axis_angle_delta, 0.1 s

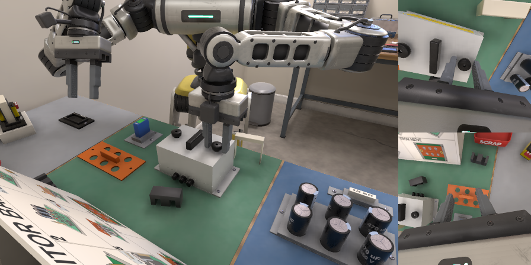R 434 -204 197, 46 3 -89, 1 -100 -2, 45. L 436 106 99, 0 0 -100, 30 95 0, 33. Base. Camera 863 171 408, -82 -20 -54, -22 97 -2

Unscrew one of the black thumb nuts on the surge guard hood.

right position: 0.0 0.0 0.0
left position: 0.0 0.0 0.0; rotation: 0.00 0.00 -1.00 25.8
base: 0.0 0.0 0.0
